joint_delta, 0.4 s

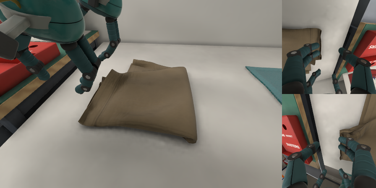R joints 92 11 -68 54 -86 70 -31, 509 170 917, -4 41 -91, -3 -91 -40, 49, tips 0 -34 146, 12 33 147, -12 33 147. L joints 86 53 -79 128 72 -99 5, 372 168 913, 19 28 -94, -6 96 27, 50, tips 0 34 145, 12 -33 146, -12 -32 146. Torso joints 477. Base. Head 6 40. Camera 193 8 1039, 76 8 -64, 10 -99 0

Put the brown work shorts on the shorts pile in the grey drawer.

R501561485532501547492501t500500500i500500500m500500500 L510426526449535514499501t500500500i500500500m500500500 B500500500
